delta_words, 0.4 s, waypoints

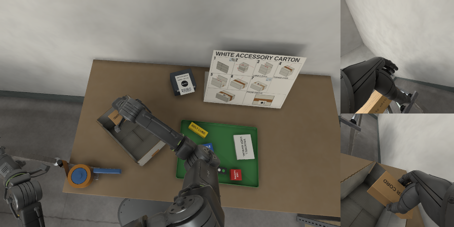R -209 843 292, 1 100 -1, -72 1 69, 49, tips 13 9 105, 17 70 105, 3 70 105, -11 70 102, -23 69 92. L -563 741 93, -45 82 36, 64 57 -51, 70, tips 12 2 105, 17 -80 105, 3 -81 105, -11 -81 102, -23 -81 89. Base. Camera 1066, 0 95 32, 100 0 0

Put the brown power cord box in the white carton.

R down 100 tipnear 6 cw 1 tipright 6 close 14t497512499i500493500m500497500r500498500l501500500 L right 0 close 1t500500500i500500500r500500500l500500500 B500500500
